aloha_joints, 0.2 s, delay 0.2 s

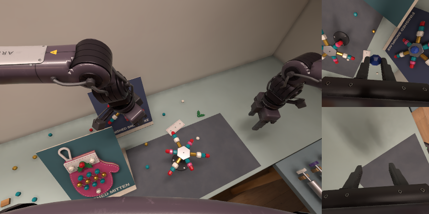R joints 96 63 -116 91 -70 2 34, 478 -380 933, 0 0 -100, -100 9 0, 60. L joints 101 43 -102 125 -70 -5 127, 415 91 1030, 18 -17 -97, 70 71 1, 25. Torso joints 807. Base. Head 2 54. Camera 129 1 1507, 58 2 -82, 3 -100 0
[1.764, 0.751, -1.787, 2.177, -1.225, -0.089, 2.210, 0.23, 1.682, 1.092, -2.020, 1.596, -1.214, 0.037, 0.585, 0.55, 0.807, 0.000, 0.000, 0.000, 0.028, 0.949]

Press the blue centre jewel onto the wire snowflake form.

[1.676, 0.416, -1.783, 2.142, -1.166, -0.217, 2.332, 0.00, 1.685, 1.092, -2.019, 1.597, -1.218, 0.039, 0.586, 0.55, 0.805, 0.000, 0.000, 0.000, 0.027, 0.949]
